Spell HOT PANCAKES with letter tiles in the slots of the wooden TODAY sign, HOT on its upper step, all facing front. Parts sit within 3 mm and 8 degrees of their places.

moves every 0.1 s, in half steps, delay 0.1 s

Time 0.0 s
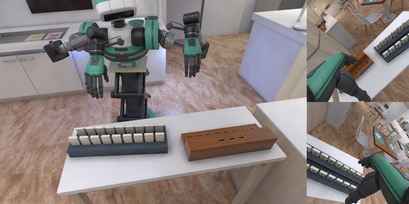C541 R441610406500600500494500400096t515488623i521606624m504606625r487607622l472604602e369592466 L535606434500600500506500600096t515512623i521394624m504394625r487393622l472396602e568617509

hold
Lm500502500
Li498500500m500519499r500511501l500502501
Li496500500m500544485r500542494l502524507
Li495500500m501555462r502564467l506554496
Lm502542456r503552448l507562468
Li498500500m502519468r502525456l504538454
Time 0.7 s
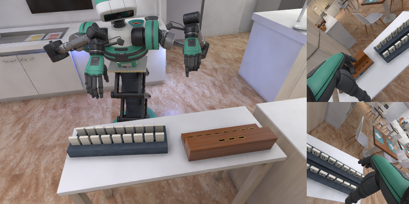C541 R441610406500600500494500400096t515488623i521606624m504606625r487607622l472604602e369592466 L535606434500600500506500600076t515512623i517395624m505447600r488449604l476436606e568617509

Lm501504487l502512462
Lm501501494r500500495l500500484
Lm500500495r500499495l501500494
R500494502e500490502 L500494502l500500498
R500480502e497468508 L500480502m500500498e500482504
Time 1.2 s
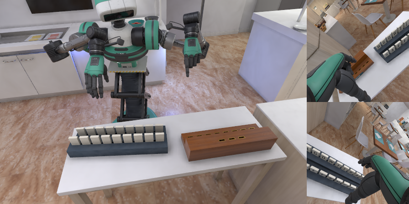C541 R441610406500600500494500400096t515488623i521606624m504606625r487607622l472604602e369592466 L535606434500600500506500600072t515512623i516395624m506456575r490460568l479461560e568617509

R500464504498500500500e496444516 L500466504498500500500e501464508
R500450504e498432518 L500454504e503450510
R500448504e502436516 L500448504e503442508
R500452500e504442515 L500450500e503444508
R500460498e503450512 L500460498e501454508
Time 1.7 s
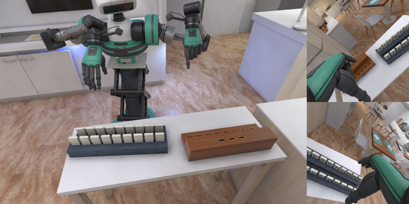C541 R441599407500600499494499400096t515488623i521606624m504606625r487607622l472604602e369579469 L535595435500600499506501600072t515512623i516395624m506456574r490460566l478461560e568607511

R500468500e503456512 L500468498e499462508
R500464500e503450512 L500462500e499456508
R500458500e503446512 L500458500e499452506
R500460500e503450510 L498460500e499454506
R500460500e503450510 L498460500e499454506
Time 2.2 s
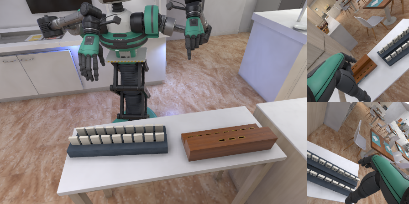C541 R441588406500600499494499400096t515488623i521606624m504606625r487607622l472604602e370565473 L535584435500600499506501600072t515512623i516395624m506456574r490460566l478461560e568594513

R498462498e503448510 L500460498e500454504
R498466498e503454508 L500466498e498460502
R500474498502500500500e501458508 L500474498e499464506
R500484500e501468506 L498484498502500500500e499472506
R500496500e500488502
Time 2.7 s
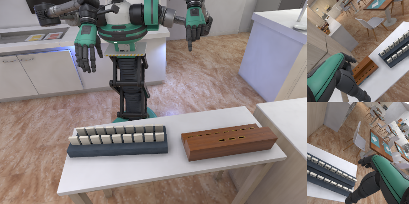C541 R441579406500600500494500400096t515488623i521606624m504606625r487607622l472604602e371552475 L535575435500600500506500600072t515512623i516395624m506456574r490460566l478461560e568583515

Re498498502
hold
hold
hold
B501501496
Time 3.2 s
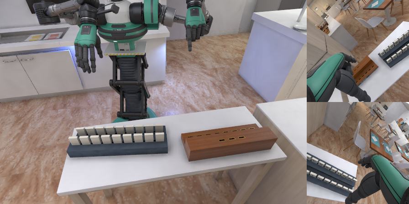C541 R441580406500600501494501400096t515488623i521606624m504606625r487607622l472604602e371550476 L535575434500600500506500600072t515512623i516395624m506456574r490460566l478461560e568581515

R500498502 B503505484
B506511467
L502502496 B509516451
B512519440
B513521435
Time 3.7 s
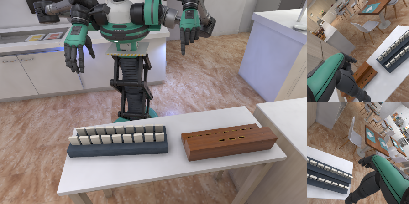C541 R430579404500600500483500402096t515488623i521606624m504606625r487607622l472604602e369550480 L526575422500600500517500599072t515512623i516395624m506456574r490460566l478461560e569581501

B513521435
B511519440
B509516449
B507511463
B504506481
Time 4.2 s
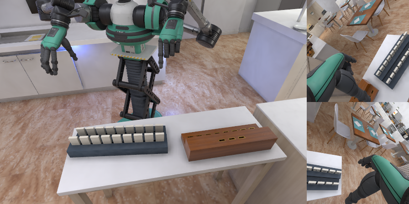C541 R409580403500600501462501408096t515488623i521606624m504606625r487607622l472604602e365550491 L507575399500600501538499592072t515512623i516394624m506456574r490460566l478461560e565581467

hold
hold
hold
hold
hold
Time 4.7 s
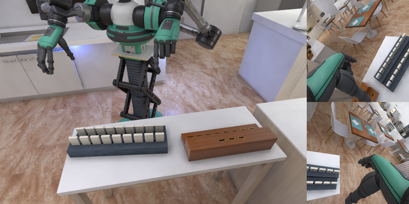C541 R407579404500600500460500408096t515488623i521606624m504606625r487607622l472604602e365550493 L505575398500600500540500592072t515512623i516394624m506456574r490460566l478461560e564581462

L500502498
R496498504 L500506498t500494501i500505501
R493496509 L498510498t500489501i500511501
R486494519 L498520496500498500500t500489501i500511501
R479494524 L499530494t500487500i500512500
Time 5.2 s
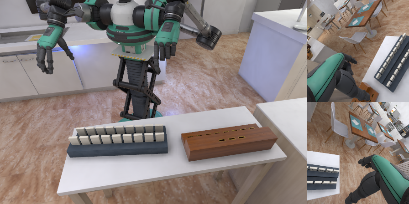C541 R406579404500600500460500408096t515488623i521606624m504606625r487607622l472604602e364550493 L505577397500600500540500592060t515504624i516403625m506456574r490460566l478461560e564582462

R471492529 L497540490500496500500t500487500i500513500
R466490535 L496548485500492500500t500487500i500513500
R466488537 L496554483500490500500t500487500i500513500
R466488537 L496558483500488500500t500488500i500512500
R466490539 L496562483500488500500t500490500i500512500
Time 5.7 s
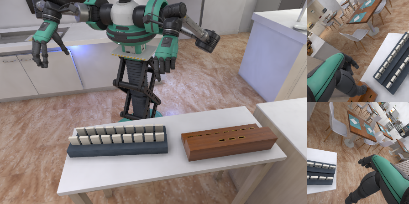C541 R398577413500600500460500408096t515488623i521606624m504606625r487607622l472604602e356550500 L504590393500600501534499594031t515485624i516422625m506456574r490460566l478461560e564587464

R466490539 L496564483498488500500t500491500i500506500
R466490537 L496564483498488500500t500493500i500504500
R466490537 L496562483500488500500t500497500i499503500
R466490537 L496562483500488500500t500501500i500501500
R466490537 L496562483500488500500t500493498i500508498m500500499r500500498l501499499
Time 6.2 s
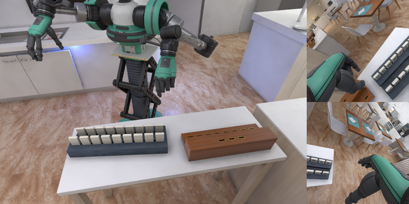C541 R388574423500600500460500408096t515488623i521606624m504606625r487607622l472604602e347550510 L503607389500600501523499597016t515475624i515432625m506456574r490460566l478461560e563594467

R466488537 L496562483500488498500t500498500i500501500m500500501r500500499l501500500
R466488537 L496562481498488498500t500494499i500505499m500500499l500500499
R464490536 L496562481498488500500t501489497i502510497m500500497r500499498l500500498
R464490536 L496562483500488500500t500502501i500498501m499500500r500500501l500500501
R466490537 L496562483500490500500m500500502r500500501
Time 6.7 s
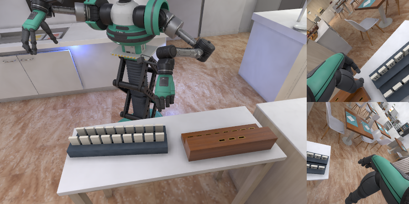C541 R379572433500600500460500408096t515488623i521606624m504606625r487607622l472604602e341551521 L502624384500600501511499599002t516466622i517441623m506457572r490460565l478461558e561600468

R466490539 L496562483498488500500t499508502m500500502
R466490537 L496562483498488500500m500500501
R466488537 L496560483500490500500
R466488537 L496554483500490500500
R466490537 L497550488498492500500
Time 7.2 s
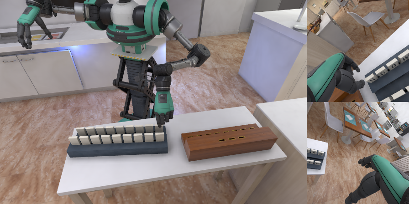C541 R369569443500600500460500408096t515488623i521606624m504606625r487607622l472604602e337553532 L501641379500600501501499600013t515473624i516433626m506457574r490460566l479461560e556607468

R470492533 L497540492498496500500
R477492528 L499532494500498500500
R484494518 L500522496
R491496509 L500514498
R496498504 L500508500
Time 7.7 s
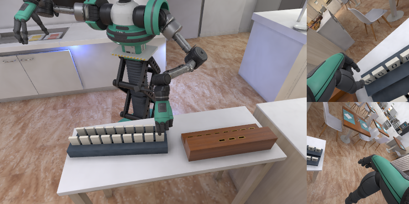C541 R363567450500600500460500408096t515488623i521606624m504606625r487607622l472604602e334555540 L501650377500600500498500600013t515473624i516433626m506457574r490460566l479461560e553611468

hold
hold
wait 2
L502524500500498500500t500496500i500504500
L502548498t500494500i500506500
L500548500i500506500
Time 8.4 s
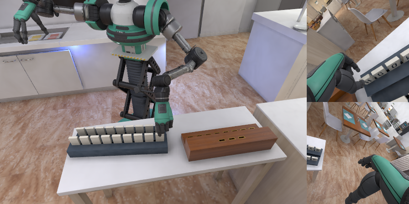C541 R362567450500600500460500408096t515488623i521606624m504606625r487607622l472604602e334555541 L501654377500600501497499600011t515472624i516435626m506457574r490460566l479461560e552613469

L500530498t500495500i500507500
L500514500t500496500i500506500
Lt500498500i501507500
Lt500501500i501507500
L500498500t500495499i501506498l500500499
